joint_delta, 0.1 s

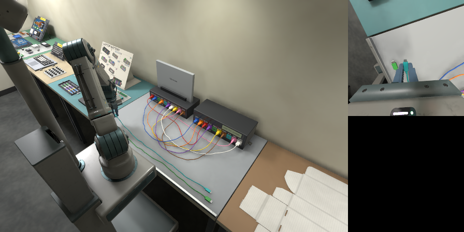R joints -72 37 -19 115 21 31 -39, 311 379 70, 0 -1 -100, 97 -22 0, 12. Torso joints 543. Base. Camera -180 -532 890, 58 49 -66, 64 -77 -1

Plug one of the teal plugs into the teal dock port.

R524490469489511529543488 B500500500
